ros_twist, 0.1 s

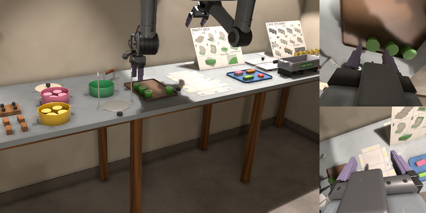R 490 -246 1138, 56 0 -83, 0 -100 0, 94. L 370 168 881, 0 0 -100, -98 -19 0, 58. Base. Camera -1246 771 1469, 83 -39 -41, -40 -91 4

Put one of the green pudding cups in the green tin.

right_twist: {linear: {x: 0.000, y: 0.000, z: 0.000}, angular: {x: 0.00, y: 0.00, z: 0.00}}
right_gripper: {position: 0.094}
left_twist: {linear: {x: 0.002, y: -0.012, z: -0.060}, angular: {x: 0.00, y: 0.00, z: 0.00}}
left_gripper: {position: 0.058}
cmd_vel: {linear: {x: 0.000, y: 0.000}, angular: {z: 0.00}}
